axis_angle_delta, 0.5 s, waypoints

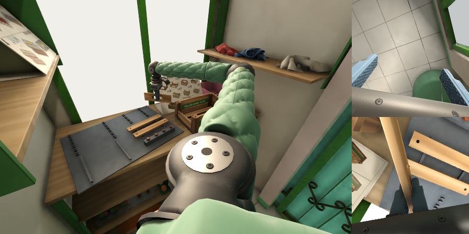R 491 -921 189, 0 0 -100, -11 99 0, 8. L 456 466 52, 6 16 -98, 25 -96 -15, 110. Base. Head -72 34. Camera 83 -86 660, 26 -78 -56, -95 -31 0

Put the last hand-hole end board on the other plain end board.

right position: -15.2 0.8 -0.1; rotation: 0.00 0.00 -1.00 34.8; gripper: 0.0
left position: 0.0 0.0 0.0
base: 0.0 0.0 0.0
